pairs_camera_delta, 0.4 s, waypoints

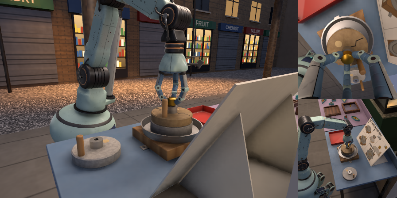R 78 0 614, -1 97 25, -32 23 -92, 26, tips 0 -21 146, 18 11 146, -19 10 146. Base. Camera 1118, 1 -97 -24

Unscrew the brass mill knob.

position x=+0 y=-1 z=+0 rotation rx=+0.4 ry=-45.9 rz=-11.6 grip=-15 thumb thumb_x=+0 thumb_y=+13 thumb_z=-6 index index_x=-16 index_y=-11 index_z=-8 middle middle_x=+17 middle_y=-7 middle_z=-8 | base forward=+0 left=+0 turn_left=+0.0
